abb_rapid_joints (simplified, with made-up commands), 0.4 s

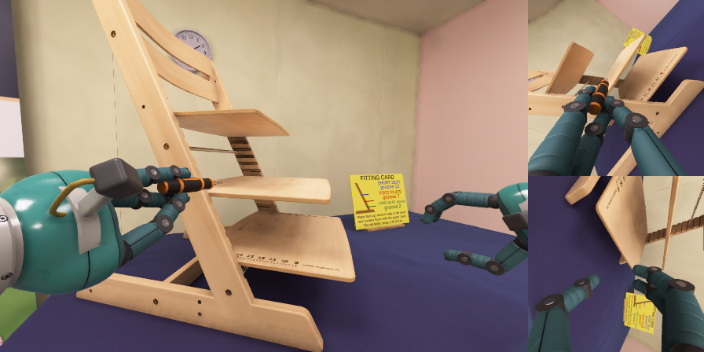R joints 33 104 -52 120 -1 -12 96, 492 -389 239, 83 25 -50, 47 16 87, 46, tips 0 -32 145, 12 31 147, -12 31 146. L joints 23 26 -28 133 4 -46 57, 474 33 311, 84 -54 -5, -31 -39 -87, 0, tips 0 -10 148, 12 -37 158, -12 -12 156. Torso joints 484. Base. Head -11 4. Camera 198 -17 368, 98 -19 -8, -20 -98 0
T_ROB_R: MoveAbsJ [32.7,103.7,-51.7,120.2,-0.9,-12.2,96.2], v10, fine, tool0;
T_ROB_R: g_MoveTo 46.0;
T_ROB_R: Set_thumb [0.0,-32.1,145.2];
T_ROB_R: Set_index [11.5,31.0,146.6];
T_ROB_R: Set_middle [-11.5,31.1,146.4];
T_ROB_L: MoveAbsJ [23.3,26.2,-28.4,133.0,3.6,-46.0,57.4], v10, fine, tool0;
T_ROB_L: g_MoveTo 0.0;
T_ROB_L: Set_thumb [0.0,-10.0,147.8];
T_ROB_L: Set_index [11.5,-37.4,157.6];
T_ROB_L: Set_middle [-11.5,-12.4,156.4];
Set_torso [484.1];
Set_base [0.0,0.0,0.0];
Set_head [-11.3,4.4];

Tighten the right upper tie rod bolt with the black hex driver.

T_ROB_R: MoveAbsJ [32.3,103.8,-51.3,120.1,-1.4,-12.0,96.8], v30, fine, tool0;
T_ROB_R: Set_thumb [0.0,-32.2,145.2];
T_ROB_R: Set_index [11.5,30.9,146.7];
T_ROB_R: Set_middle [-11.5,31.3,146.7];
T_ROB_L: MoveAbsJ [23.4,26.0,-28.5,133.0,3.4,-46.1,57.3], v20, fine, tool0;
T_ROB_L: Set_thumb [0.0,-46.7,114.6];
T_ROB_L: Set_index [11.5,26.7,138.9];
T_ROB_L: Set_middle [-11.5,-11.6,156.0];
Set_base [4.7,-10.0,0.6];
